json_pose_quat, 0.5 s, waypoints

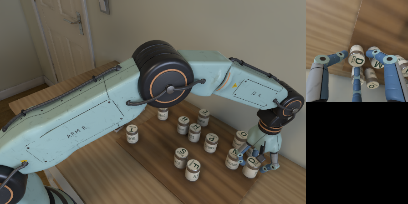R 585 -300 75, 1 0 -100, 19 98 0, 51, tips 0 -33 146, 29 17 147, -29 17 147. Base. Camera 26 -410 678, 54 57 -62, 73 -69 1
{"arm": {"position": [0.585, -0.300, 0.075], "rotation": [0.003, 0.096, 0.995, 0.000], "gripper": 0.051, "thumb": [0.000, -0.033, 0.146], "index": [0.029, 0.017, 0.147], "middle": [-0.029, 0.017, 0.147]}, "base": [0.000, 0.000, 0.000]}

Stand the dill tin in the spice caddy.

{"arm": {"position": [0.585, -0.300, 0.072], "gripper": 0.046, "thumb": [0.000, -0.029, 0.146], "index": [0.024, 0.014, 0.147], "middle": [-0.024, 0.014, 0.147]}}
